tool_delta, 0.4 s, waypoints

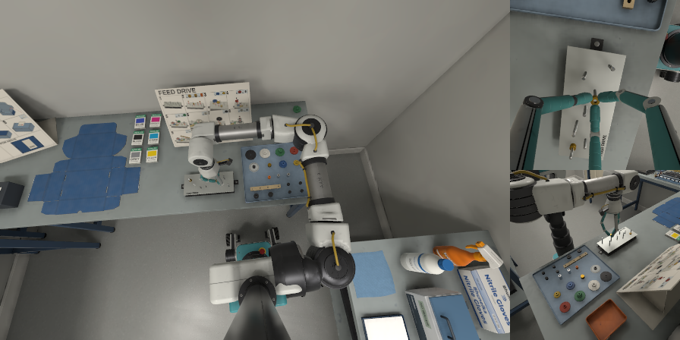R -177 901 296, 0 100 0, -28 0 -96, 10, tips 0 -11 199, 10 6 199, -9 5 199. Base. Camera 1787, 0 93 36, 100 0 0

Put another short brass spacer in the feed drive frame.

R499500504500499500490t500506498i491495497m509495497 B500499500
